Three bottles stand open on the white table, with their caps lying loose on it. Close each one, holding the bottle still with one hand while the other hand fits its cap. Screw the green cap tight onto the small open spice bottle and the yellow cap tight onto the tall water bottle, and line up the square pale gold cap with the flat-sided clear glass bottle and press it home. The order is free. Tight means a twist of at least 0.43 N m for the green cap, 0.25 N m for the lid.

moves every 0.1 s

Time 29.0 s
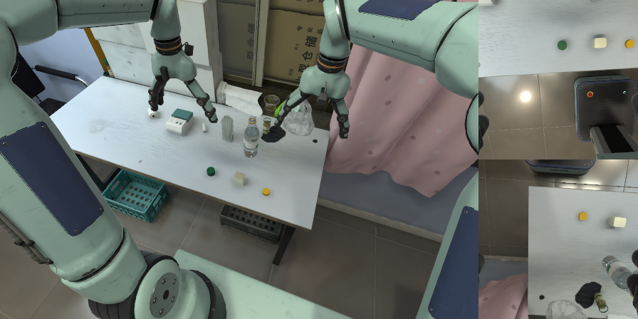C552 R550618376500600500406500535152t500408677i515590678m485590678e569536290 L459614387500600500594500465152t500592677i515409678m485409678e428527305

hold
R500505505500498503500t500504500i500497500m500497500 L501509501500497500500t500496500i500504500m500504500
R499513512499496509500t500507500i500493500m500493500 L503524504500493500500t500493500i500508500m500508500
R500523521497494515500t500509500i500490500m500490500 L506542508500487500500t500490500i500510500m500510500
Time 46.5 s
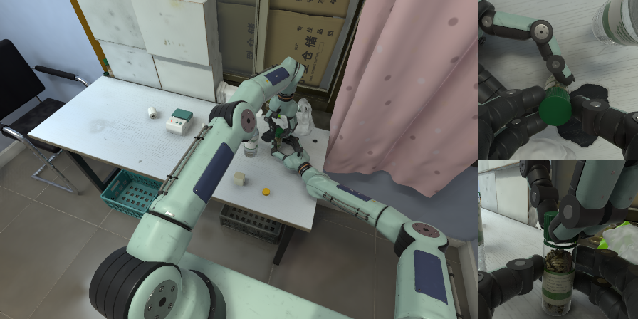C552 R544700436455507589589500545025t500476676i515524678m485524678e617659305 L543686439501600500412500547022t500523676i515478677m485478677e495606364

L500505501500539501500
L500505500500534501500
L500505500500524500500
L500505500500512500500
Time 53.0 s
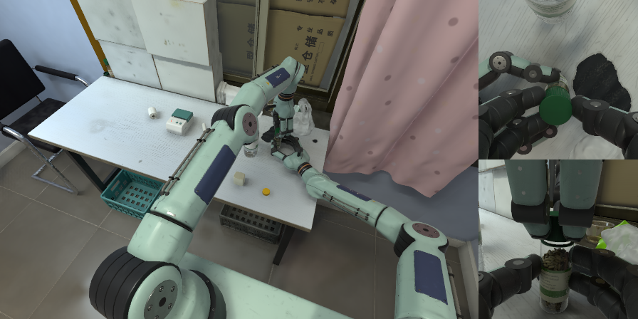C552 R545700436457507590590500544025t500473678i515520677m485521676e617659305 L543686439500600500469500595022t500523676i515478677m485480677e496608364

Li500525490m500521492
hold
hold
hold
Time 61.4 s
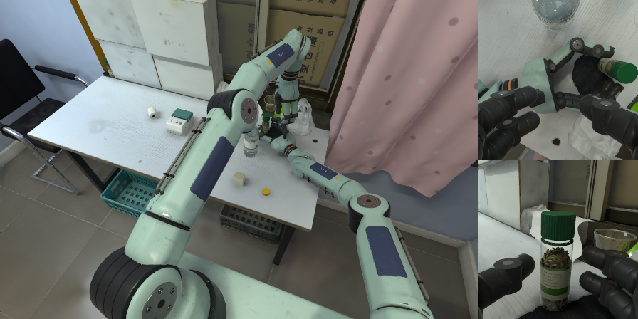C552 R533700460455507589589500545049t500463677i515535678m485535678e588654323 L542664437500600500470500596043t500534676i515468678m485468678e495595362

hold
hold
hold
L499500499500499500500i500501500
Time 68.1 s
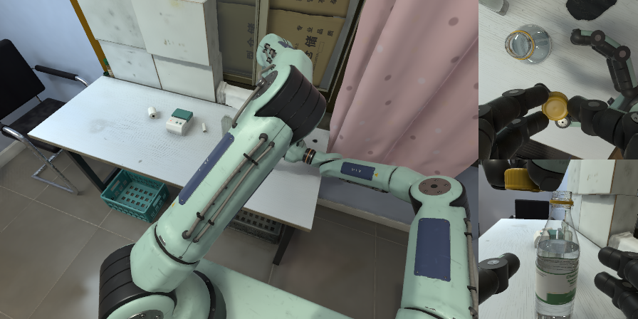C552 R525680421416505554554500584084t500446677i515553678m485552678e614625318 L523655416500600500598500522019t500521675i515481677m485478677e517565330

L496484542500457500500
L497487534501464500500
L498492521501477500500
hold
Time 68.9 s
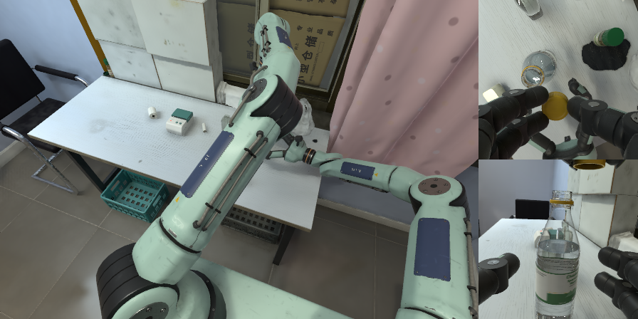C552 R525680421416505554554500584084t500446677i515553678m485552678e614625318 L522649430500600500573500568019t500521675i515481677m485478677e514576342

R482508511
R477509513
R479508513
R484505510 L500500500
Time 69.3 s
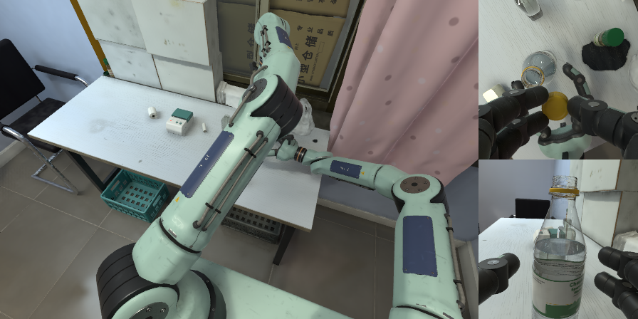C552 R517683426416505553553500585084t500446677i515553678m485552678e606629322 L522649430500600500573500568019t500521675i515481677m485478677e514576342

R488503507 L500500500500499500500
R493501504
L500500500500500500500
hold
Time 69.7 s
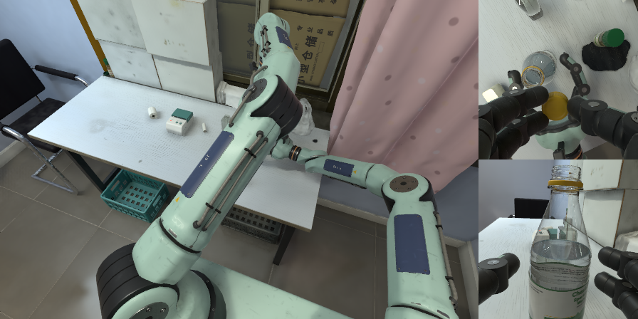C552 R513684428416505554554500584084t500446677i515553678m485552678e603631323 L522649430500600500573500569019t500521675i515481677m485478677e514576342

Rt500502500i500499500m500498500
Rt500505500i500495500m500495500
Rt500508500i500492500m500491500
Rt500510500i500489500m500490500
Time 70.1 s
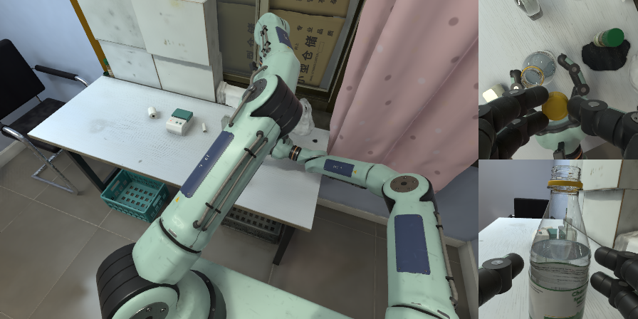C552 R514684428416505554554500584072t500452677i515547678m485546678e603631323 L522649430500600500573500568019t500521675i515481677m485478677e513576342

Rt500511500i500489500m500489500
Rt500511500i500488500m500489500
Rt500503499i500498499m500497499
Rt500514497i500490498m500490498
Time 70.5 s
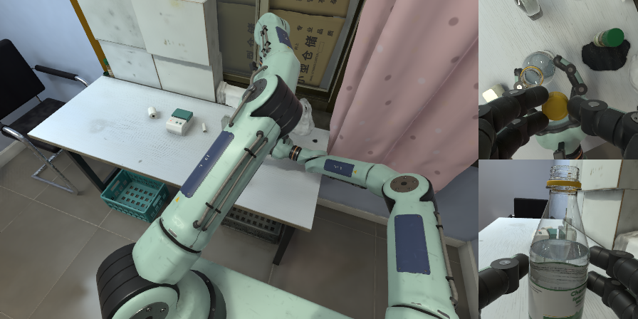C552 R514684428416505554554500584058t500459677i515540678m485540678e603631323 L522649430500600500573500568019t500521675i515481677m485478677e513576342

Rt500526492i500481495m500481495
Rt500531490i500476494m500476494
Rm500476494
Rt500532489i500474493m500473493
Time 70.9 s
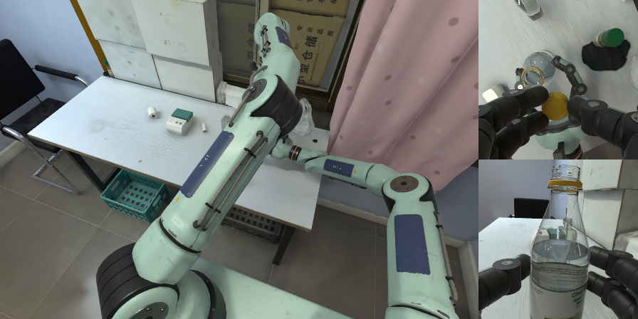C552 R513684428416505554554500584053t500463676i515538678m485538678e603631323 L522649430500600500573500568019t500521675i515481677m485478677e514576342

hold
hold
R503496500
R506494501
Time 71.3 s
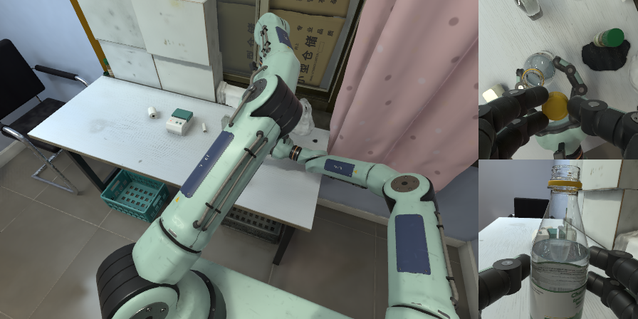C552 R514684428416505554554500584052t500463676i515538678m485538678e603630323 L522649430500600500573500568019t500521675i515481677m485478677e514576342

R512493502
R516496502
R519498502
R517499502
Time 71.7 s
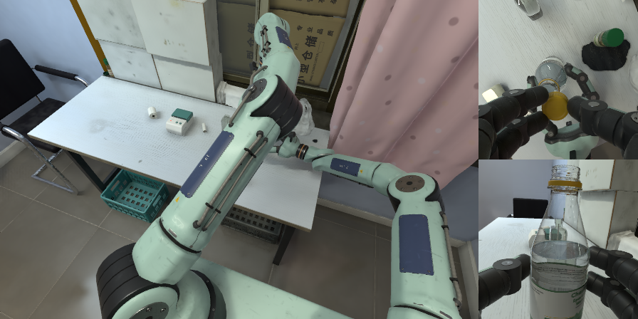C552 R521683428416505554554500584052t500463676i515538678m485538678e605629322 L522649430500600500573500568019t500521675i515481677m485478677e513576342

R512501501
R506504501
hold
R500500500
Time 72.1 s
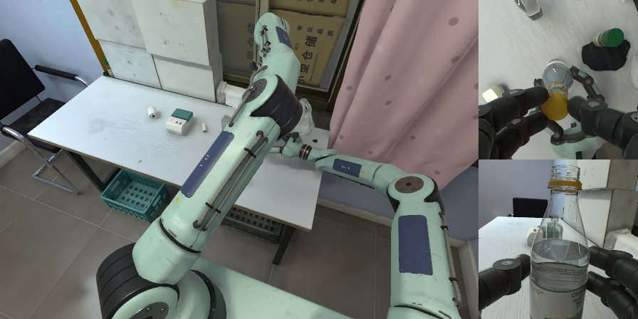C552 R524684429416505554554500584052t500463676i515538678m485538678e605630322 L522649430500600500573500568019t500521675i515481677m485478677e513576342

Lt500473488i500521492m500526490
hold
hold
L501505500
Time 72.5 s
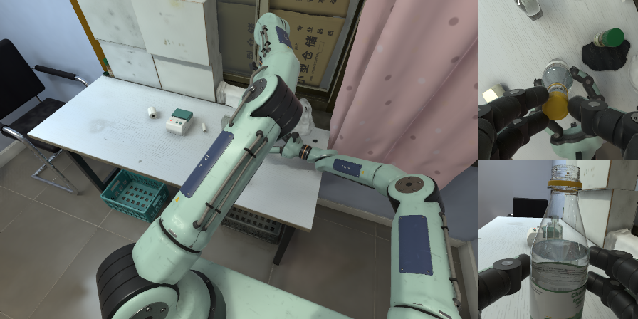C552 R524684429416505554554500584052t500463676i515538678m485538678e605630322 L522649430500600500573500568019t500521675i515481677m485479678e513576342

L501510500
L500512500
L499510500
L500507500e504506500
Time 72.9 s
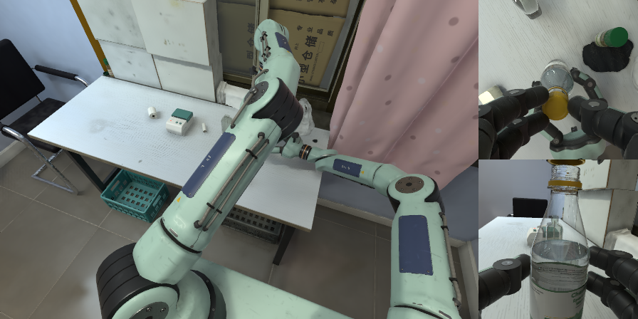C552 R524684429416505554554500584052t500463676i515538678m485538678e605630322 L522654431500600500573500568019t500521676i515481677m485479678e514578342

L500505500
L500504500
L500503499
L500502499
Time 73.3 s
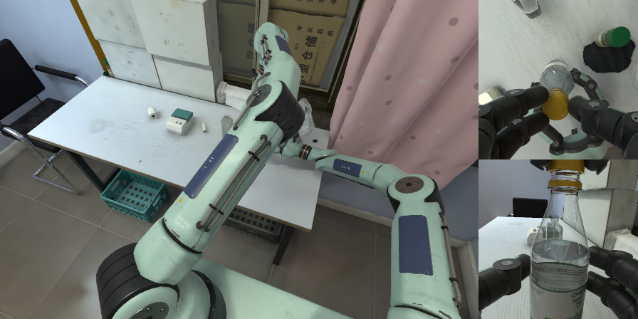C552 R524684429416505554554500584052t500463676i515538678m485538678e605630322 L523656431500600500573500568019t500521676i515481677m485479678e515579342

hold
hold
hold
L500502500
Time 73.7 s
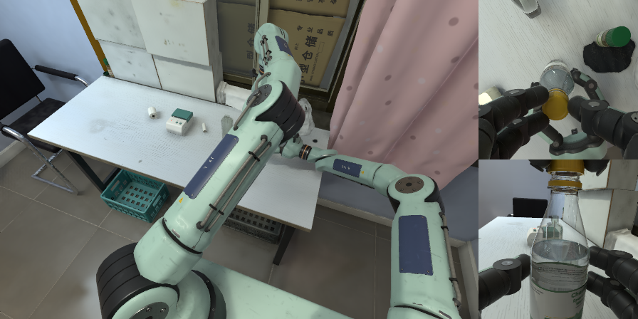C552 R524684429416505554554500584052t500463676i515538678m485538678e605630322 L523656431500600500573500568019t500521676i515481677m485479678e516579342

L500504500500502500500
L500503500500513500500
L500502499500527500500
L501502499500540500500
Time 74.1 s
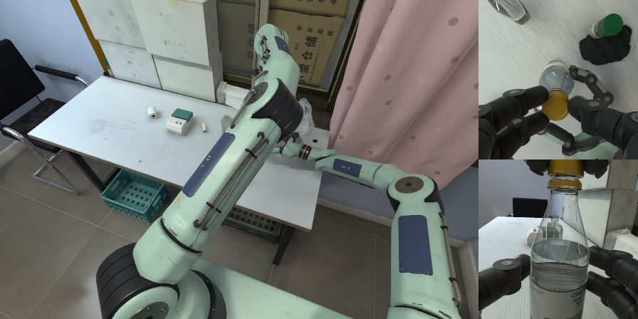C552 R524684429416505554554500584052t500463676i515538678m485538678e605630322 L523657431500600500584500553019t500521676i515481677m485479677e514578342

L501502499500547500500
R500499500 L501502499500550500500
L501502498500551500500
L500502498500552500500e490490502
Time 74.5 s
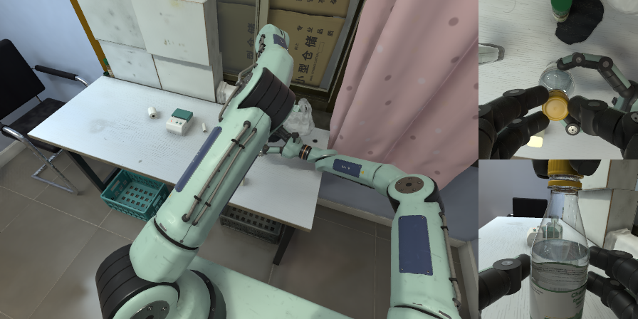C552 R524684429416505554554500584052t500463676i515538678m485538678e605630322 L523657430500600500597501477019t500521676i515481677m485479677e510573343

L500502498500552500500
L500502498500551500500
L500502498499551499500
L499502498499552500500
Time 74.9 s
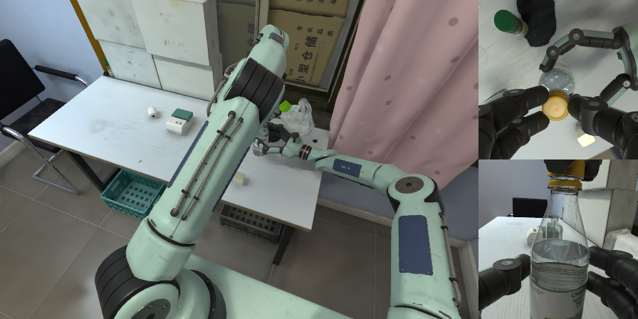C552 R524684429416505554554500584052t500463676i515538678m485538678e605630322 L523657430500600500557500418019t500521676i515481677m485479677e505569345

L499502499500552500500e488493504
L499502498500551500500
L499502498499550500500
L498502499499550500500
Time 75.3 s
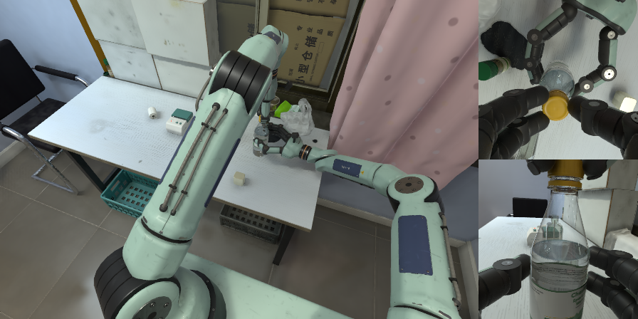C552 R524684429416505554554500584052t500463676i515538678m485538678e605630322 L523657429500600500487500401019t500521676i515481677m485479677e499566346

L499502500499549500500
L499502499500549500500
L499503499500549500500
L498503500499549500500e489500505
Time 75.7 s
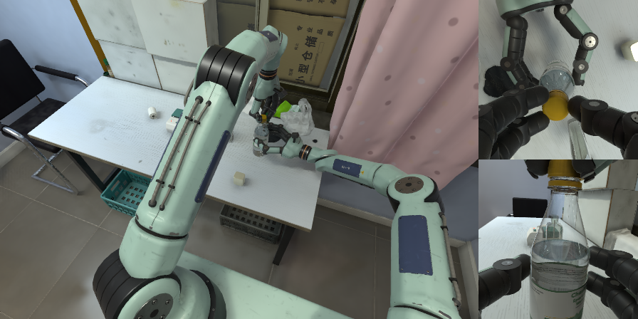C552 R524684429416505554554500584052t500463676i515538678m485538678e605630322 L522657429500600501426500433019t500521676i515481677m485479677e493564348

L499503500499549500500
L499503500499549500500
L499503500500549500500
L499503501500549500500
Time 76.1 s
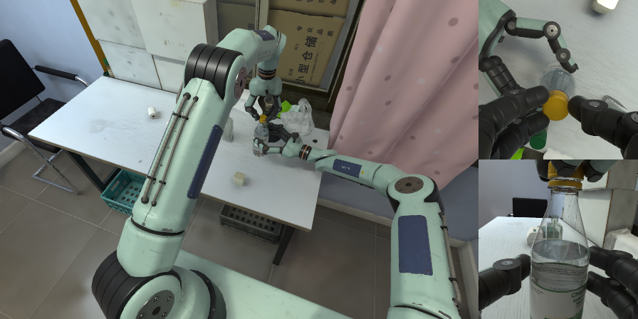C552 R524684429416505554554500584052t500463676i515538678m485538678e605630322 L522657430501600501400501497019t500521676i515481677m485479677e488564350

L499503500500548501500
L500503500500547501500
L500503501499547500500
L500503501499546500500
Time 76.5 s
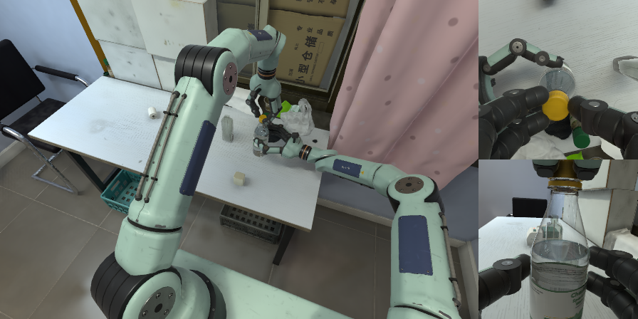C552 R524684429416505554554500584052t500463676i515538677m485538678e605630322 L522657430501600500420500560019t500522676i515481677m485479677e484565353

L500503501500540501500
R500499499500499500500 L500503500500532501500e499503502
L500503500500519500500
L499503500500508500500
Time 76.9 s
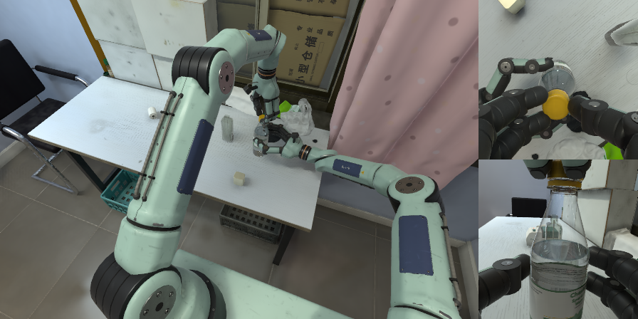C552 R524684429416505554554500584052t500463676i515537677m485537677e605630322 L522657430501600500447500585019t500522676i515480677m485481677e482566354

L499503499
hold
R500499500500498500500
hold
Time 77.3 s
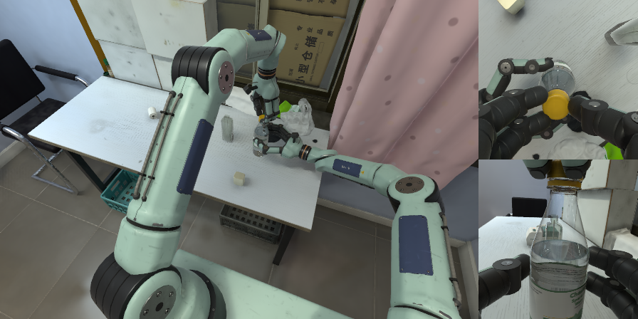C552 R524684429416506554554500584052t500462676i515537677m485537677e605630322 L522657430500600500447500585019t500522676i515480677m485481677e482566354

hold
R500500499t500516496i500487498m500487498 Lt500485494i500511496m500512495
Rt500500499i500499500m500499500 Lt500500499i500501500m500501500
R500500500500499500500t500499500i500501500m500501500 Lt500501500i500499500m500499500
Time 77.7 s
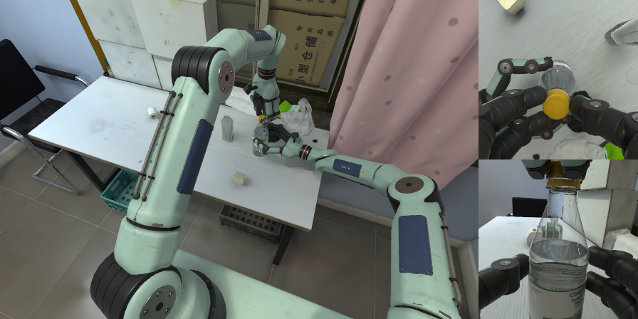C552 R524684429416505554554500584056t500460676i515538678m485538678e605630322 L522658430500600500447500585022t500524676i515479678m485480677e482566354

hold
Rt500501500i500501500m500501500 Lt500499500m500499500
Lt500500499i500499500m500498500
Rt500497500i500504500m500504500 Lt500504500i500495500m500494500
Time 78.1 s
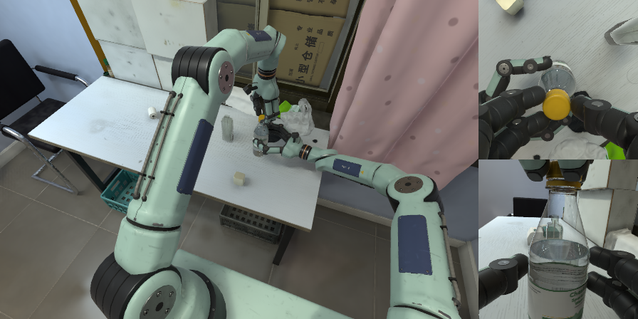C552 R524684429416505553554500584059t500458676i515540678m485540678e605630322 L522658430500600500448500585025t500525676i515477678m485478677e482566354

Rt500492500i500509500m500509500 Lt500509500i500490500m500489500
Rt500487500i500512500m500512500 Lt500509501i500492500m500489501
Rt500491500i500508500m500508500 Lt500504501m500494501
Rt500496500m500503500 Li500499500m500499500
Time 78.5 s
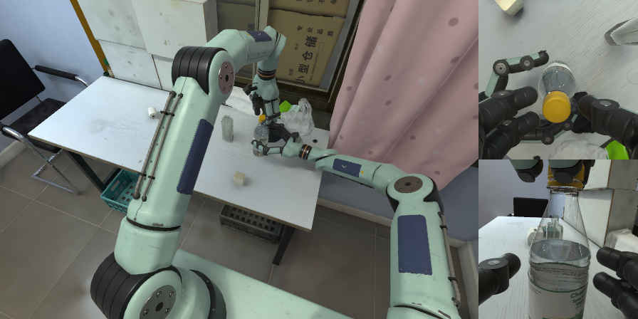C552 R524684429416505553553500585081t500447676i515551678m485551678e605630322 L522658430500600500448500586042t500533677i515469678m485468678e482566354

Lt500499500m500501500
hold
hold
R505499496 L500487499t500504500i500496500m500496500
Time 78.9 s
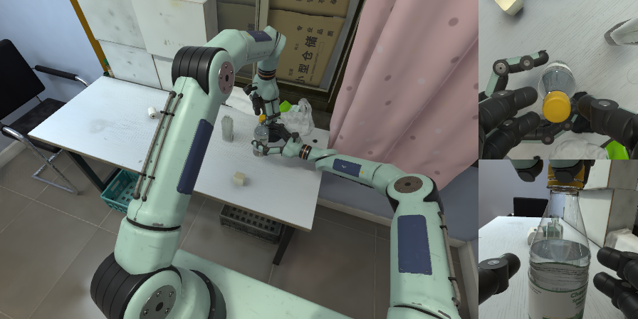C552 R524684429416506553553500585082t500447676i515551678m485551678e605630322 L522658430500600500448500586041t500532677i515469678m485469678e482566354

R511499493 L498477496500499500500t500506500i500494500m500494500
R516498490 L492482485500495500500
R518498488t500501500i500499500m500499500 L485497473500490500500
R518499487t500504500i500495500m500496500 L481512466500486500500
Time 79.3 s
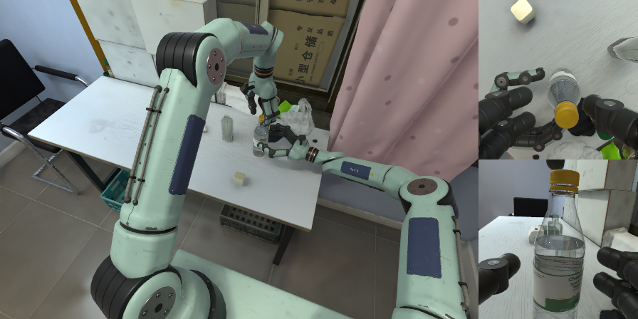C552 R530684424416506554554500584081t500447676i515551678m485551678e611628319 L517653423500600501440500580053t500538677i515463678m485463678e478557349

R517499485t500506500i500496500 L480522463500484500500
R513499484t500501500i500500501m500499500 L481532463499483500500
R509500485t500502500i500499500m500498500 L481538465499483500500
R503501490t500509499i500492500m500493500 L482541467499484500500
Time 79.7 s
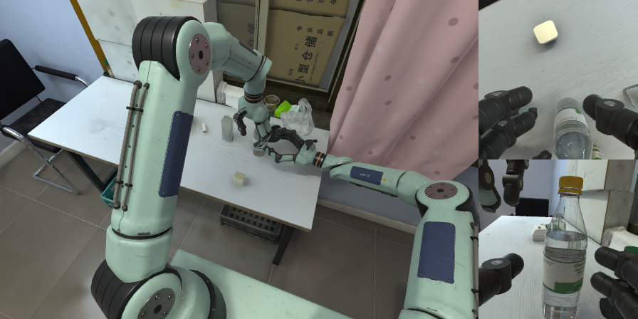C552 R535684418416506554554500584074t500452676i515548678m485547678e618626315 L509667408500600500423500563053t500538677i515463678m485463678e473549343

R501500495t500501500i500499500m500500501 L482541468500484500500e502496495
Ri500499500m500500501 L482540468500483500500
Ri500502500m500502500 L482540467500483500500
L484536471500485500500
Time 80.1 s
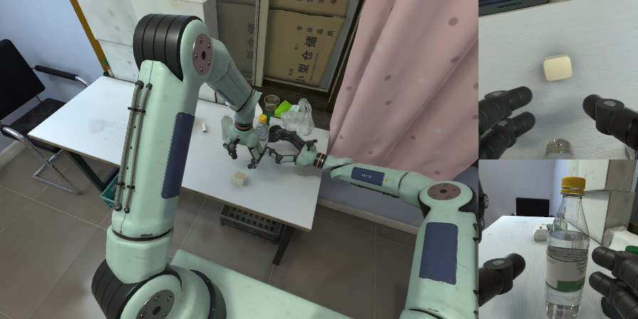C552 R535683418416505553553500585071t500453676i515546678m485546679e619625314 L503682396500600500411500545053t500538677i515463678m485463678e474548342

L488529476500488500500
L492518485500493500500
hold
hold
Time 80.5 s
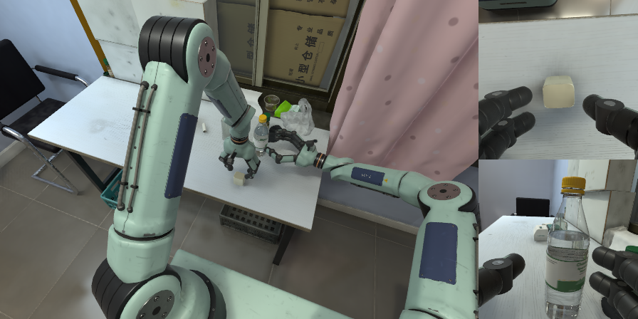C552 R535683418416506553553500585071t500452676i515546678m485546678e619625314 L499691389500600501406500534053t500538677i515463678m485463678e475549343

L500499500499500500500
hold
L500500500
R500500500 L500503501
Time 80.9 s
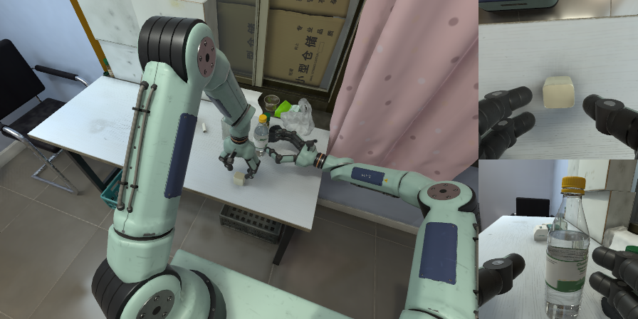C552 R535683418416506553553500585072t500452676i515546678m485546678e619626314 L499691389500600500406500534053t500538677i515463678m485463678e475549343

L501513501
L501522500
L500525500
L499522500
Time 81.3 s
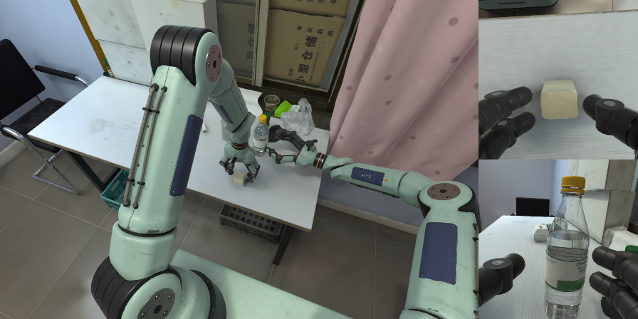C552 R535684418416506553553500585072t500452676i515546678m485546678e618626314 L499698389500600499406500534053t500538677i515463678m485463678e477554347

L500517500
R500500500 L500511500
L500505500
hold
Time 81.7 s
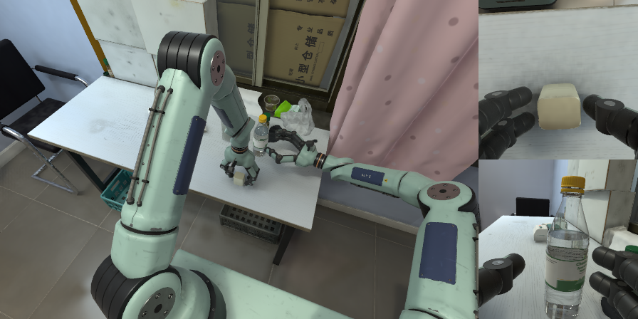C552 R535684418416506553553500585072t500452676i515546678m485546678e618626314 L499704389500600500406500534053t500538677i515463678m485463678e478558349

hold
Lt500497500i500502500m500502500
Lt500494500i500506500m500506500
Lt500491500i500509500m500509500
Lt500490500i500511500m500511500
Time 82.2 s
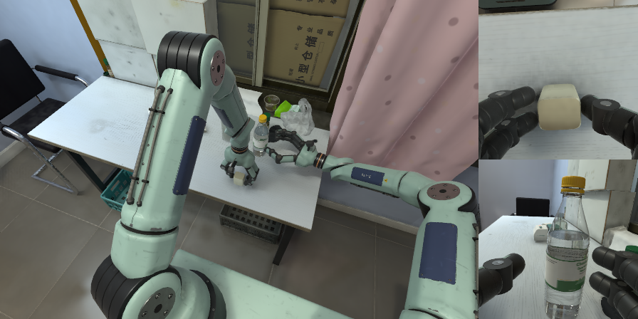C552 R535684418416506553553500585072t500452676i515546678m485546678e618626314 L499703389500600500406500534042t500533677i515468678m485468678e478558349

Lt500495500i500511500m500510500
Li500501500m500501500
Lt500485495i500509497m500509497
Lt500473489i500517493m500518493
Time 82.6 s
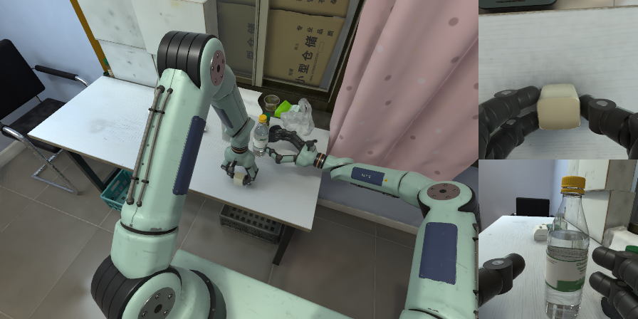C552 R535684418416506553553500585072t500452676i515546678m485546678e618626315 L499703389500600500406500534037t500531677i515472679m485472679e478557349

Lt500468486i500524491m500524491
hold
Lt500469486i500525491m500525491
hold
Lt500469487
hold
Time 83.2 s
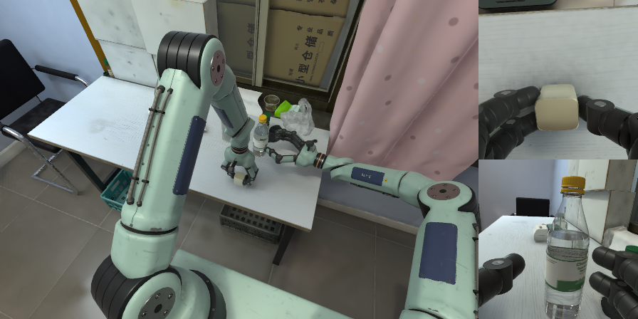C552 R535684418416506553553500585072t500452676i515546678m485546678e618626314 L499703389500600500406500534033t500528676i515472678m485472678e478558349

L500489500
L500474500500501500500
R497499493498500498500 L500456500e491472478
R493499483496499494500 L500444500500502500500
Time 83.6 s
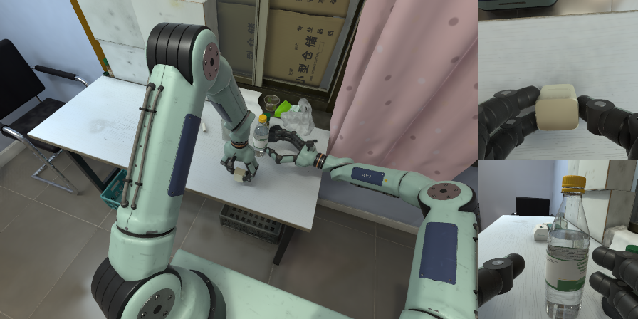C552 R535684417416507553553500585072t500452676i515546678m485546678e619625314 L499694389500600500406500535033t500528676i515472678m485472678e476551344

R489498473494498489500 L501438500
R486498466492498486500 L499438500
R481498465490498484500 L498443506500501501500
R478499469490497484500 L497451513500502501500
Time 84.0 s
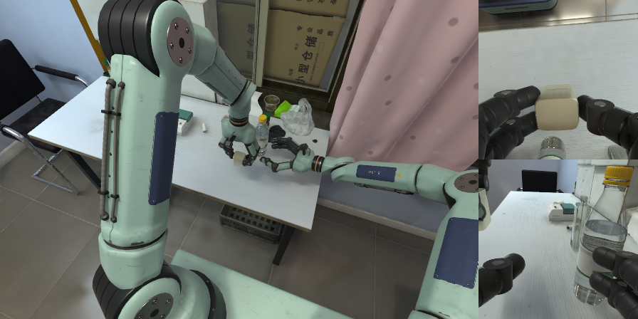C552 R529684404418528550552500586072t500452676i515546678m485546678e622608311 L499668390500600501407500537033t500528676i515472678m485472678e468538332

R480499481493499488500 L497468516
R486501493497502495500e496490501 L497485515499501500500
R490501499499504499500 L498496513
R490502500500504500500 L498498513
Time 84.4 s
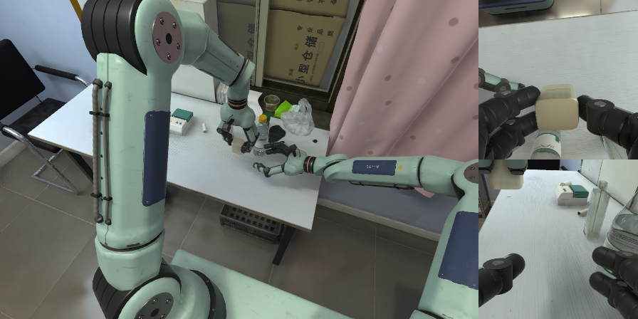C552 R523684399422539549553500585072t500452676i515546678m485546678e621601311 L498660395500600500408500539033t500528676i515472678m485472678e465538332

R489500500501504500500 L497498512
R488502497500503500500e517536491 L497498512
R485505492e519550488 L498498512
R487503495500503501500e518562484 L498497512500501500500e500503502
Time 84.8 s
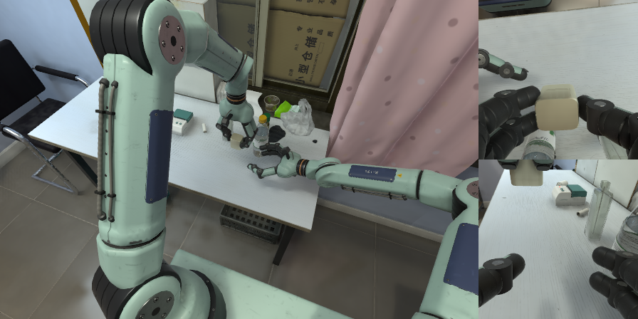C552 R517686398424539552557500582072t500452676i515546678m485546678e627616308 L497659401500600500408500539033t500528676i515472678m485472678e466540334

R491498504501507501500e513568482 L497498514e503506505
R490495512503510501500 L496499518
R486498513503511502500 L495501522
R482500511502510502500e484563493 L494500524
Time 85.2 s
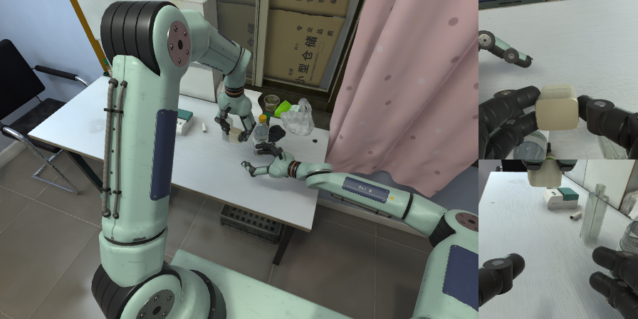C552 R513685400429537559564499577072t500452676i515546678m485546678e628643303 L495658407500600500408500539033t500528676i515472678m485472678e467543338

R480501508502509502500e479551497 L494500523500501500500
R477501507502509502500e475546500 L494501524
R472503509502511502500e466548502 L493501531501501500500
R467503512503513502500e457547506 L492501538501501500500
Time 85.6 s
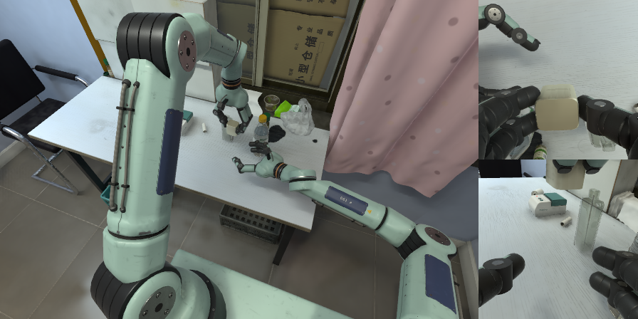C552 R503685405438534571575499566072t500452676i515546678m485546678e618662303 L492658420500600500409500541033t500528676i515472678m485472678e467549344

R465503513503515502500e452541508 L491501541
R469504515503515503500e452533508 L491502541500501500500
R473503516504515503500e456520511 L491501541
R477504517504515502500e461505517 L491501539501501500500
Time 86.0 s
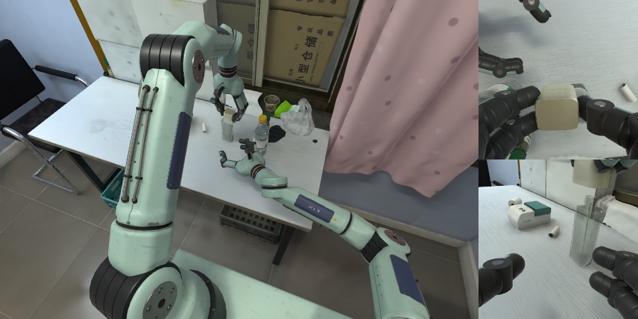C552 R492686412453528584587500549072t500452676i515546678m485546678e600674307 L489659437500600499409500542033t500528676i515472678m485472678e469562355

R482505521505516502500e464494522 L492501535501501500500
R487505525506516501500e463489523 L493500532
R490505529507517501500e459486523 L495500523
R493505533508519502500e452483524
